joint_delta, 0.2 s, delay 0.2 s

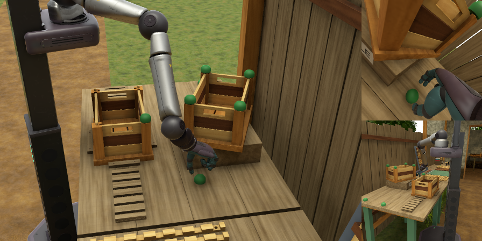R joints 49 104 -39 53 -68 -57 52, 369 -472 60, 0 0 -100, 100 0 0, 53, tips 15 13 124, 24 80 125, 6 81 125, -9 40 66, -21 39 60. Torso joints 998. Base. Camera -212 -1546 977, 36 78 -51, 91 -42 1

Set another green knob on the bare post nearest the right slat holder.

R524551505424490523515501t500500500i500500500m500500500r500500500l500500500 T499 B500500500
